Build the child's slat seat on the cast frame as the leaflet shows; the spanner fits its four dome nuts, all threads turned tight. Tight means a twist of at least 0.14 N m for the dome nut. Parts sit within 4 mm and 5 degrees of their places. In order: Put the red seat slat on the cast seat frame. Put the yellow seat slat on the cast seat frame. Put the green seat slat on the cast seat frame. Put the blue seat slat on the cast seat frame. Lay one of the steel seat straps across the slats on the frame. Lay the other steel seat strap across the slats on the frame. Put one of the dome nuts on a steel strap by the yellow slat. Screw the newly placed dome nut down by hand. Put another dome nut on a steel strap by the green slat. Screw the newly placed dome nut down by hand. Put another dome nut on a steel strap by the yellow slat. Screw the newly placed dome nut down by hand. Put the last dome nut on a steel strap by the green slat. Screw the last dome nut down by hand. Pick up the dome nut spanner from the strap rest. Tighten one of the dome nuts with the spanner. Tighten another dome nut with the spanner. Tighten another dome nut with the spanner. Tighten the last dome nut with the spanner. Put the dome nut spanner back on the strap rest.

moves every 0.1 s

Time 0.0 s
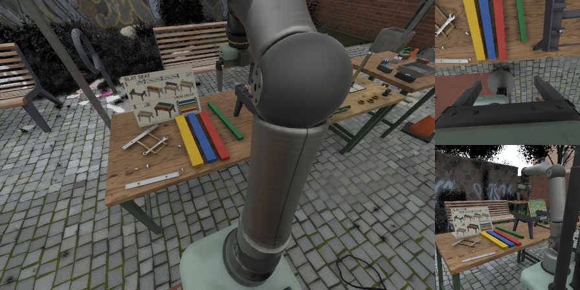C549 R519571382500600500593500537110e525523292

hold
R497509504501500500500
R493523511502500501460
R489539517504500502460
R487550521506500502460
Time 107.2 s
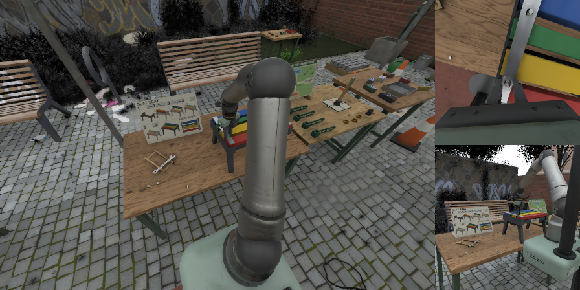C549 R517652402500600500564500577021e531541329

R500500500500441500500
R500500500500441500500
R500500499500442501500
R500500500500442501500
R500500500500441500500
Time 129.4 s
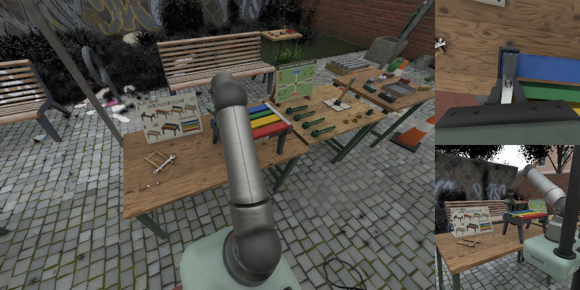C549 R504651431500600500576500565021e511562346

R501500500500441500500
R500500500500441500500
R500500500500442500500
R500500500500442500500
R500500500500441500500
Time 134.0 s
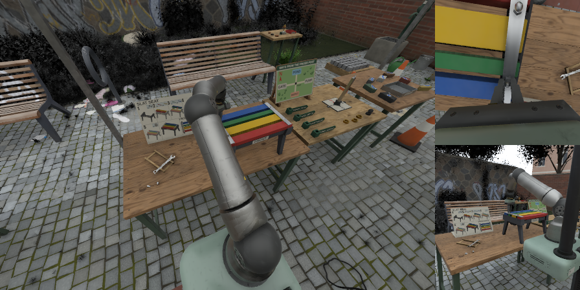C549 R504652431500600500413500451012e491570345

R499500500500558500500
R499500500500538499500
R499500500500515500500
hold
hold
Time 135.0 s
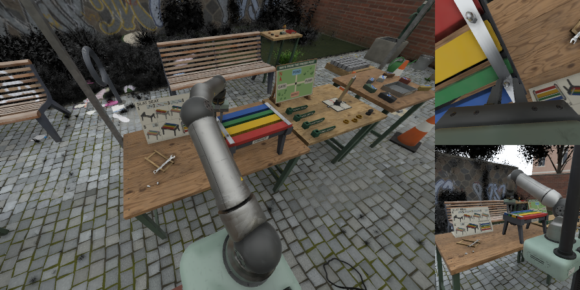C549 R504652431500600499400500496021e488572345

R500500500500480500500
R500500500500456500500
R501500500500444500500
R501500500500442500500
R500500500500441501500e510493500
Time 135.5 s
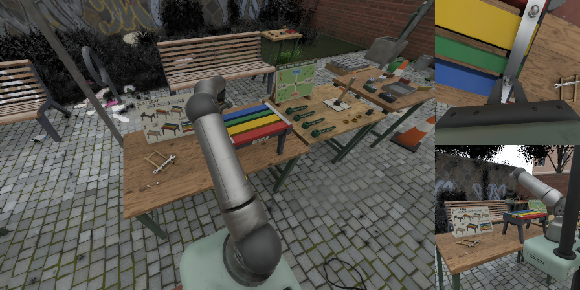C549 R504652431500600500440500420021e492569345

R500500499499441501500
R500500500500441500500
R501499501500441500500
R500500500500441500500
R500500500500442500500
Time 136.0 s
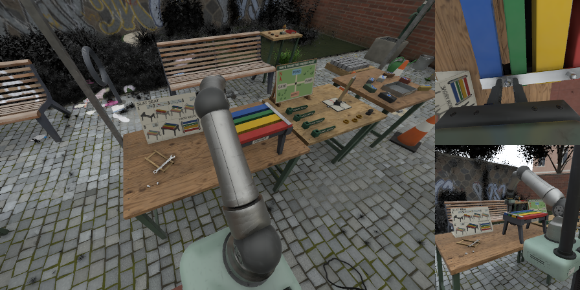C549 R504652431500600500546500411021e499565345

R500500499500441500500
R500500500499441500500
R500500500499442500500
R500500500500441500500
R500500500500441501500
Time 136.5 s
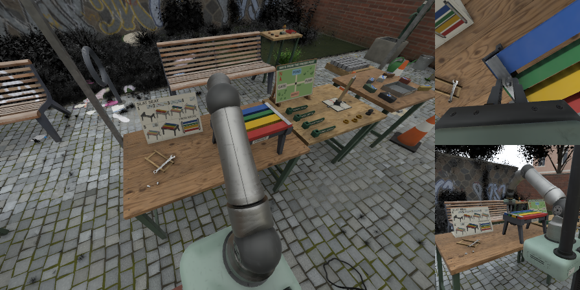C549 R504652431500600500600500504021e506562346

R500500500499441501500
R500500500500441500500
R500500500500441500500e510498501
R500500500500442500500
R500500500500442500500
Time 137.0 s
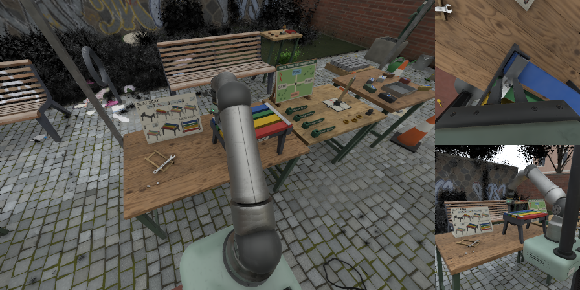C549 R504652431500600500541500591021e514562347

R500500500500441500500
R500500500500441500500
R500500500500441500500
R500500500500441500500
R500500500499441500500
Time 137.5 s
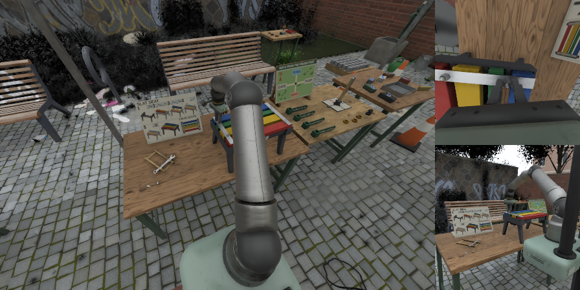C549 R504652431501600500435500576021e522562348

R500500500499442500500
R500500500500442501500
R500501500500443501500
R500501500500461500500
R500500500500485500500
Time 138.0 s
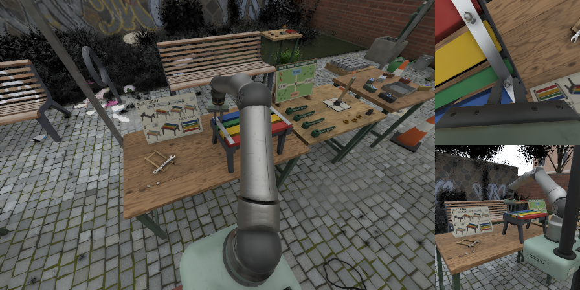C549 R504652431500600500400500496021e529564349

hold
hold
R500500500500500500479
hold
hold
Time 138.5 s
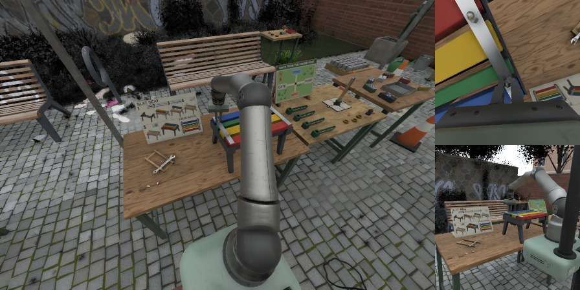C549 R504652431500600500400500495012e529564349

hold
R499500500500502500500
R499500500500520500500
R499500500500544500500
R499500500500556500500
R499500500500559500500
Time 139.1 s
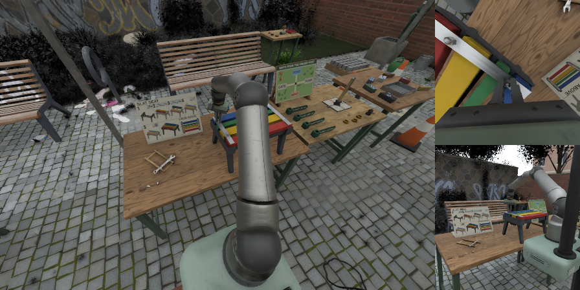C549 R504652431500600500412500548012e525563349

R499500500500559500500
R499500500500559500500
R499500500500559499500
R499500500500558499500
R499500500500558500500e482500497
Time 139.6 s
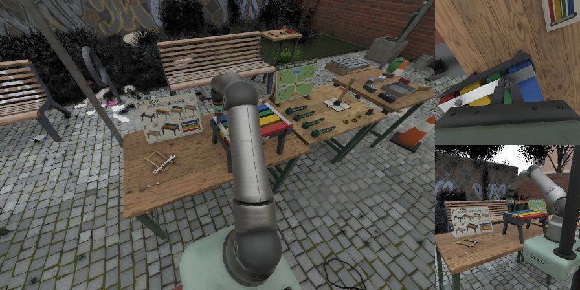C549 R504652431500600500505500600012e518562348

R499500500500559500500
R499500500500559499500
R499500500500559500500
R499500500500559500500
R499500500500559500500
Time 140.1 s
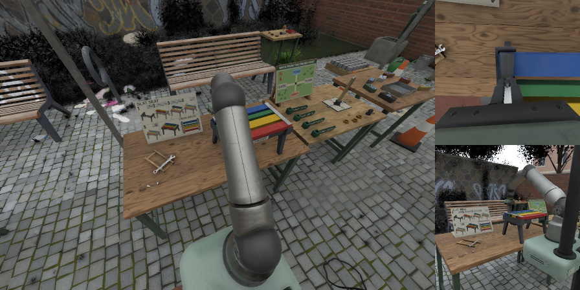C549 R504652431500600499592500538012e509562346

R499500500500559500500
R499500500500558499500
R499500500500558499500
R499500500500559500500
R499500500501559500500
